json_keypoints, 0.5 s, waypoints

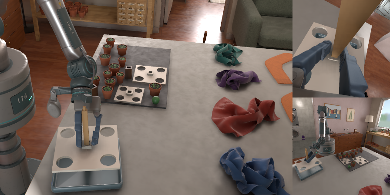R 585 -287 963, 29 -69 -67, -92 -39 1, 29. Base. Camera 960 -966 1679, -21 79 -57, 96 29 5
{"arm": {"points": [550.6, -204.8, 1042.8, 607.3, -277.7, 962.4, 562.4, -296.8, 962.8]}, "base": [0.0, 0.0, 0.000]}

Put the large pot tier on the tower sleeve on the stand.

{"arm": {"points": [549.9, -203.6, 1022.1, 600.9, -278.6, 941.4, 567.3, -292.9, 941.7]}, "base": [0.1, 0.0, 0.000]}
